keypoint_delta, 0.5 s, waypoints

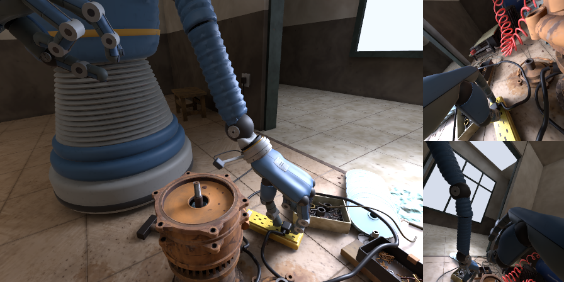R -214 14 447, 69 69 20, 72 -69 -12, 30, tips 26 47 198, 41 102 200, 11 103 199, -18 65 106. L 190 487 469, 9 100 2, -80 6 59, 13, tips 26 -47 198, 29 -99 200, 11 -72 101, -19 -69 90. Camera 546, -3 41 91, 100 6 0

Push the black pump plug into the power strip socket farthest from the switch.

R500500500497502501503496500t500500500i501500500m500501500r500500500 L501500500489501507508499494t500507500i498489500m499502515r501504516
